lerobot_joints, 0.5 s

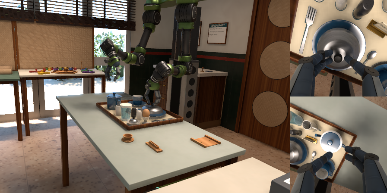R joints -22 21 92 43 -106 94, 537 44 207, 13 8 -99, 50 -87 0, 30, tips 0 -24 145, 12 23 147, -12 23 147. L joints 28 -14 113 40 -100 91, 361 295 85, -1 1 -100, 39 -92 -1, 28, tips 0 23 146, 12 -22 146, -12 -22 147. Torso joints 745. Base. Camera 1122 1476 448, -50 -84 -23, -86 50 5
{"right_j1.pos": -21.9, "right_j2.pos": 20.6, "right_j3.pos": 92.4, "right_j4.pos": 42.9, "right_j5.pos": -105.8, "right_j6.pos": 93.8, "right_grip.pos": 24, "right_thumb_x.pos": 0.0, "right_thumb_y.pos": -23.8, "right_thumb_z.pos": 145.1, "right_index_x.pos": 11.5, "right_index_y.pos": 23.3, "right_index_z.pos": 146.5, "right_middle_x.pos": -11.5, "right_middle_y.pos": 23.1, "right_middle_z.pos": 146.8, "left_j1.pos": 28.5, "left_j2.pos": -14.3, "left_j3.pos": 113.1, "left_j4.pos": 40.0, "left_j5.pos": -100.4, "left_j6.pos": 91.2, "left_grip.pos": 22, "left_thumb_x.pos": 0.0, "left_thumb_y.pos": 23.2, "left_thumb_z.pos": 145.5, "left_index_x.pos": 11.5, "left_index_y.pos": -22.4, "left_index_z.pos": 146.2, "left_middle_x.pos": -11.5, "left_middle_y.pos": -21.9, "left_middle_z.pos": 146.6, "t1.pos": 745.3, "forward.pos": 0.0, "left.pos": 0.0, "turn_left.pos": 0.0}

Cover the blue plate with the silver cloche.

{"right_j1.pos": -19.2, "right_j2.pos": 15.7, "right_j3.pos": 99.7, "right_j4.pos": 43.2, "right_j5.pos": -106.5, "right_j6.pos": 93.8, "right_grip.pos": 24, "right_thumb_x.pos": 0.0, "right_thumb_y.pos": -23.0, "right_thumb_z.pos": 145.2, "right_index_x.pos": 11.5, "right_index_y.pos": 23.2, "right_index_z.pos": 146.6, "right_middle_x.pos": -11.5, "right_middle_y.pos": 23.0, "right_middle_z.pos": 146.9, "left_j1.pos": 29.8, "left_j2.pos": -14.1, "left_j3.pos": 119.1, "left_j4.pos": 40.7, "left_j5.pos": -104.2, "left_j6.pos": 94.7, "left_grip.pos": 23, "left_thumb_x.pos": 0.0, "left_thumb_y.pos": 23.9, "left_thumb_z.pos": 144.7, "left_index_x.pos": 11.5, "left_index_y.pos": -22.6, "left_index_z.pos": 146.1, "left_middle_x.pos": -11.5, "left_middle_y.pos": -22.8, "left_middle_z.pos": 146.5, "t1.pos": 745.4, "forward.pos": 0.0, "left.pos": 0.0, "turn_left.pos": 0.0}
